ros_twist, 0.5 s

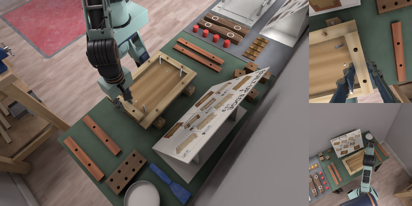R 405 -313 113, 0 0 -100, 0 -100 0, 31. Base. Camera 734 -465 706, -35 34 -87, 75 66 -5

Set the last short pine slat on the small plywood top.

twist: {linear: {x: 0.000, y: 0.001, z: -0.020}, angular: {x: 0.00, y: 0.00, z: -0.01}}
gripper: {position: 0.000}
cmd_vel: {linear: {x: 0.000, y: 0.000}, angular: {z: 0.000}}
